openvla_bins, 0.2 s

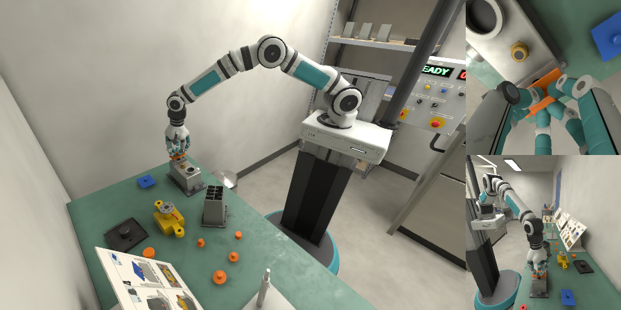R -265 -15 1003, -15 81 57, -67 -50 54, 7, tips 0 -13 146, 20 -7 145, 6 9 145, -7 9 145, -21 -8 145. Base. Camera 1559, 4 -82 -57

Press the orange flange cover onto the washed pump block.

128 131 130 129 128 127 18 128 128 128 128 128 128 128 128 128 128 128 128 128 128 128 128 128 128
